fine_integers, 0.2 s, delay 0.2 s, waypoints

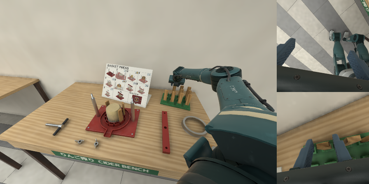R 524 -728 126, 35 -51 -79, -83 -56 -1, 40. L 364 327 391, -1 -1 -100, -15 -99 1, 110. Base. Head -35 34. Camera 102 -51 551, 68 -48 -56, -58 -82 0
52434,-72774,12643,23983,-12785,8299,3991,36352,32652,39143,31241,-2310,-109,10999,0,0,0,-6131,5936

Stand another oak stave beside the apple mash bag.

52419,-72767,12399,24018,-12616,8303,1191,36375,32672,39112,31236,-2315,-72,10999,-5,11,-2,-6096,5934
